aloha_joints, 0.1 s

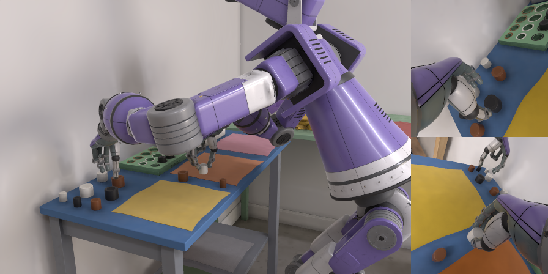R joints 58 13 -60 127 17 -95 34, 369 81 66, 0 1 -100, 78 62 0, 20, tips 14 27 125, 25 61 126, 7 64 125, -10 41 57. L joints 82 67 -61 99 70 -52 10, 553 302 87, 0 0 -100, -93 37 0, 55, tips 15 -12 124, 24 -82 125, 6 -82 125, -10 -40 66. Torso joints 411. Base. Camera -226 1071 484, 49 -83 -27, -86 -50 -2
[1.428, 1.164, -1.058, 1.730, 1.226, -0.901, 0.168, 0.58, 0.015, -0.012, 0.124, 0.024, -0.082, 0.125, 0.006, -0.082, 0.125, -0.010, -0.040, 0.066, 1.019, 0.234, -1.049, 2.216, 0.294, -1.656, 0.598, 0.21, 0.014, 0.027, 0.125, 0.025, 0.061, 0.126, 0.007, 0.064, 0.125, -0.010, 0.041, 0.057, 0.411, 0.000, 0.000, 0.000]

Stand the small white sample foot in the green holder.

[1.428, 1.163, -1.058, 1.730, 1.226, -0.901, 0.168, 0.58, 0.015, -0.012, 0.124, 0.024, -0.083, 0.125, 0.006, -0.082, 0.125, -0.010, -0.040, 0.066, 1.076, 0.219, -0.986, 2.186, 0.369, -1.682, 0.565, 0.06, 0.016, 0.040, 0.121, 0.022, 0.053, 0.124, 0.006, 0.060, 0.124, -0.010, 0.041, 0.057, 0.411, 0.000, 0.000, 0.000]
